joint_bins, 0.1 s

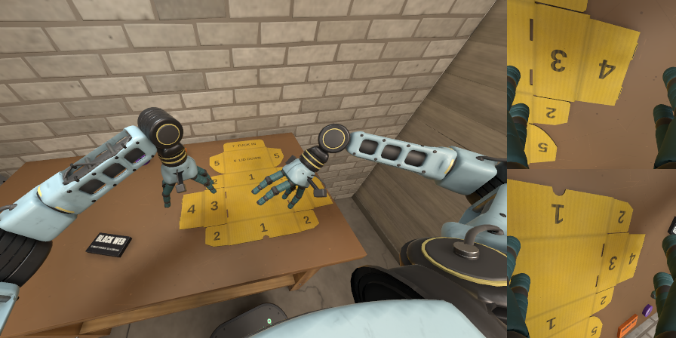R joints 54 85 -57 127 117 -65 -56, 367 -190 1003, -1 62 -78, 0 78 62, 112, tips 19 -66 131, 19 66 131, -19 66 131, -19 -66 131. L joints 77 18 -70 89 77 -105 -23, 480 35 1003, 0 0 -100, 0 100 0, 112, tips 19 66 131, 19 -66 131, -19 -66 131, -19 66 131. Torso joints 713. Base. Head -22 46. Camera 130 -30 1414, 65 -26 -72, -37 -93 0

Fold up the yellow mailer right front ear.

128 128 128 128 128 128 128 255 128 128 128 128 128 128 128 128 128 128 128 128 128 128 128 128 128 128 128 255 128 128 128 128 128 128 128 128 128 128 128 128 128 128 112 118 128 128
